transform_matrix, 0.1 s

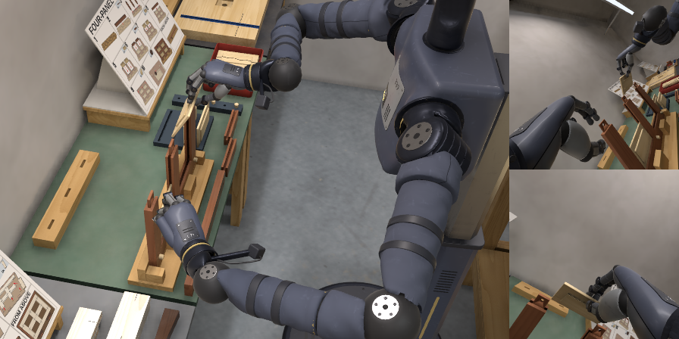R 548 -62 1163, 59 -2 -80, 80 -11 59, 1, tips 15 38 124, 24 53 126, 6 54 125, -10 42 56, -22 42 51. L 537 258 1113, 39 -60 -70, -38 58 -72, 35, tips 15 -22 125, 24 -72 126, 6 -72 125, -9 -40 66, -21 -39 60. Camera 353 1106 2125, 3 -71 -71, -99 -9 5
right matrix: 0.103 0.798 0.594 0.548 0.993 -0.112 -0.021 -0.062 0.050 0.592 -0.804 1.163; gripper: 0.001; thumb: 0.015 0.038 0.124; index: 0.024 0.053 0.126; middle: 0.006 0.054 0.125; ring: -0.010 0.042 0.056; little: -0.022 0.042 0.051
left matrix: -0.838 -0.379 0.392 0.537 -0.545 0.583 -0.602 0.258 0.000 -0.718 -0.696 1.113; gripper: 0.035; thumb: 0.015 -0.022 0.125; index: 0.024 -0.072 0.126; middle: 0.006 -0.072 0.125; ring: -0.009 -0.040 0.066; little: -0.021 -0.039 0.060

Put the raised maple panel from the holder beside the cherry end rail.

right matrix: 0.103 0.798 0.594 0.548 0.993 -0.112 -0.021 -0.062 0.050 0.592 -0.804 1.147; gripper: 0.000; thumb: 0.016 0.050 0.121; index: 0.023 0.048 0.123; middle: 0.006 0.049 0.122
left index: 0.024 -0.071 0.126; middle: 0.006 -0.071 0.125; ring: -0.010 -0.040 0.066
